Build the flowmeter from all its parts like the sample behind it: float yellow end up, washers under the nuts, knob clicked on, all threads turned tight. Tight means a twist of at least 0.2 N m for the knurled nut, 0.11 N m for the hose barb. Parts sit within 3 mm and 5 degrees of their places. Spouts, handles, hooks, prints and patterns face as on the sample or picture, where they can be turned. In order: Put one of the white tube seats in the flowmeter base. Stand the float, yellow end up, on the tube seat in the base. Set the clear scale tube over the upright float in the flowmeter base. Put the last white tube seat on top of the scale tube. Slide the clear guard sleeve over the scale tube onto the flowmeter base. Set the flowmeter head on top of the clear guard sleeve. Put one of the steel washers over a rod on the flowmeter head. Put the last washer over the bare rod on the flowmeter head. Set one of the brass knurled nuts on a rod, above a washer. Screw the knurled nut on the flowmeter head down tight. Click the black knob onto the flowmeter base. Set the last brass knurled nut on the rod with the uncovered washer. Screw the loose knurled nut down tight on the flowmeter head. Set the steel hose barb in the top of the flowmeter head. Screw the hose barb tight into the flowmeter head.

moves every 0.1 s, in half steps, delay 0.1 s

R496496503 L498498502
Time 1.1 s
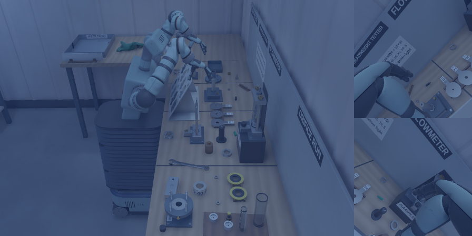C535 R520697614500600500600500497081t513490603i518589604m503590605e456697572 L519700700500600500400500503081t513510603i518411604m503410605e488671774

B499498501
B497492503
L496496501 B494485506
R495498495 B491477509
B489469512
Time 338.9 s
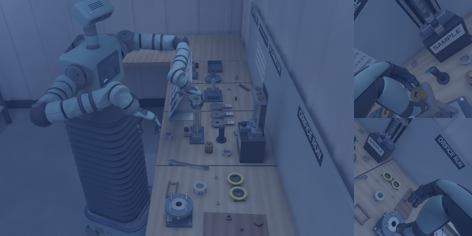C535 R465696507500600500600500496040t512513604i520565605m505566605e371667498 L516735611500600500403500476029t512482605i520440605m505440605e497676680

hold
Lt500497500i500503500m500503500
Lt500494500i500505500m500505500
Li500505500
Lt500495500i500505500m500505500
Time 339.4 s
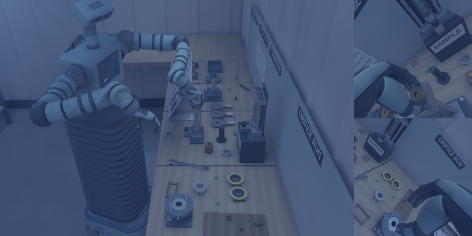C535 R465696507500600500600500496040t512513604i520565605m505566605e371667498 L516735611500600500403500475023t512478605i520443605m505443605e497676679

Lt500501500i500505500m501500500
Lt500496499i499502499m500501499
Lt501489497i499504498m500504498
Lt501484495i498506498m499507497
L499496503500508500500t501487497i499505499m500505499
L499496503500544500500t501488497
L499498503498582501500t501487496i499506498m500505498e497524574
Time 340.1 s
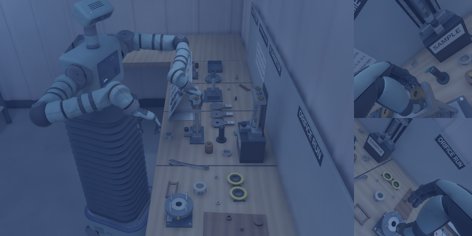C535 R465696507500600500600500497040t512513604i520565605m505566605e371667498 L516735611500600500402500478019t513477604i520445605m505445605e497677680

L500498504498600501500
L499496503500604500500t501486496i499507498m500507498
L499496503499606498500t501484495i499508498m500507498
L498498501497606499500t500484495
L497498502498604501500
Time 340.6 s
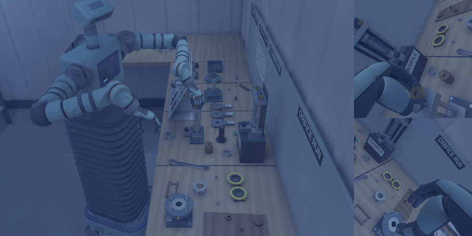C535 R465696507500600500600500497040t512513604i520565605m505566605e371667498 L516735611500600500422500563019t514476604i520445605m505445605e494681700

L498496501498602501500
L498496501498602501500
L498496501498602501500
L498496501498604501500
L498496501498606501500
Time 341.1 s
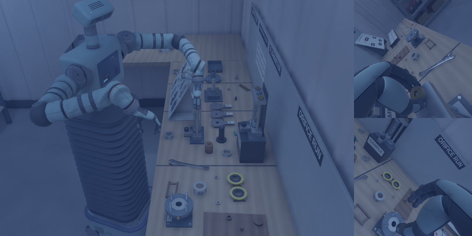C535 R465696507500600500600500496040t512513604i520565605m505566605e371667498 L516735611500600500509500600018t513476604i520445605m505445605e494683702

L497496502500604500500
L497496502500604500500
L496496500500604500500
L496496500499596498500
L497496502501560497500
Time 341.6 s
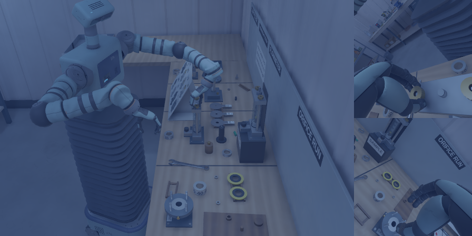C535 R466696507500600500600500496040t512513604i520565605m505566605e371667498 L516735611499600499588501547018t513476604i520445605m505445605e495687678

hold
L495496503502504499500
hold
L497496502
hold
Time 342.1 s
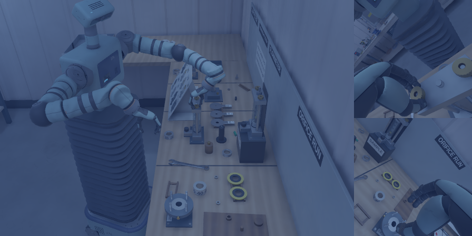C535 R466696507500600500600500497040t512513604i520565605m505566605e370667498 L516735611499600499598501521018t513477604i520446605m505446605e495685670

Lt500488497i499505499m500505498
L497496502502498499500t500496499i500502499m500502499
L497496502502494499500t500501500i500499500m500499500
L498496504500490500500t500501500i500499500m500498500
L498496504500482500500t500501500i500498500m500498500e499512514
L498496504500450500500t500502500i500497500m500497500
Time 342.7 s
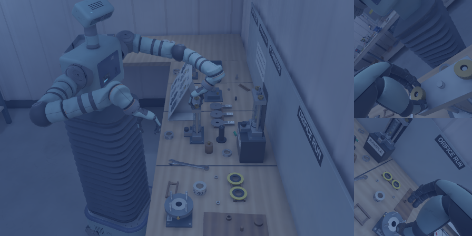C535 R465696507500600500600500497040t512513604i520565605m505566605e370667498 L515735611499600500597501525022t513479605i520445605m505444605e495686671

L498498504500416500500t500503500i500496500m500497500
L499498505500402500500m500497500
L500498504500398500500
L499498503497398499500t500500499i500499500
L498496501497398499500t500499500
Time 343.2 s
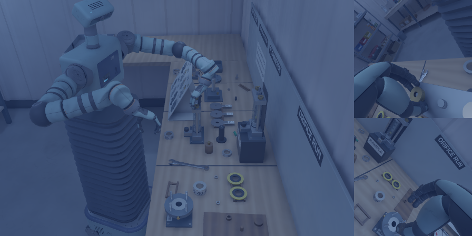C535 R465696507500600500600500497040t512513604i520565605m505566605e371667498 L516735611500600501555499584029t513482605i520441605m505441605e494690692

L498496501498398501500
L498498501498398501500
L498498501498400501500
L498496501500400500500
L499496503500398500500
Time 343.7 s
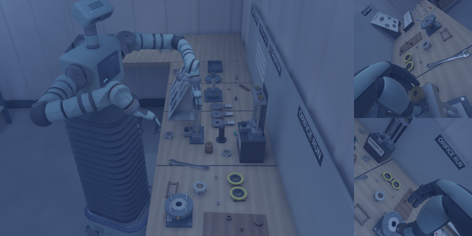C535 R465696507500600500600500497040t512513604i520565605m505566605e371667498 L515735611499600500462500592028t513481605i520440605m505440605e493683705

L499498503499398498500
L501496502499398498500
L500496500500398500500
L498496501502396499500
L499496503502404499500
